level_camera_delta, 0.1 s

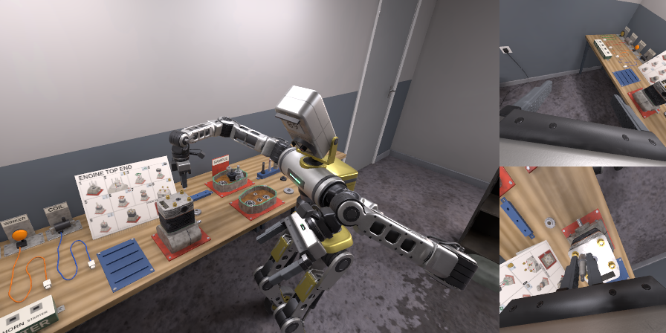R -260 614 974, 1 100 1, 42 0 -91, 15. L 61 471 442, -80 58 -15, -19 0 98, 110. Base. Camera 893, 2 47 88, 100 -4 0

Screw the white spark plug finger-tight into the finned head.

R484514472499468501485 L500500500 B500500500
